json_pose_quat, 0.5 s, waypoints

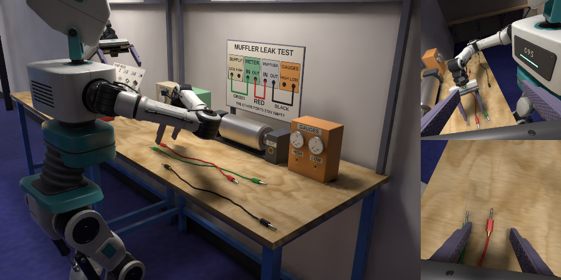R 412 -45 42, 0 48 -88, 100 -1 0, 78. L 332 128 352, -24 -86 -45, -96 28 -3, 128. Base. Camera -543 -1283 585, 66 67 -33, 71 -70 0
{"right": {"position": [0.412, -0.045, 0.042], "rotation": [0.172, -0.687, -0.684, -0.175], "gripper": 0.078}, "left": {"position": [0.332, 0.128, 0.352], "rotation": [0.411, 0.506, -0.686, 0.323], "gripper": 0.128}, "base": [0.000, 0.000, 0.000]}

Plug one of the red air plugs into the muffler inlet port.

{"right": {"position": [0.412, -0.033, 0.015], "rotation": [0.172, -0.688, -0.683, -0.175], "gripper": 0.030}}
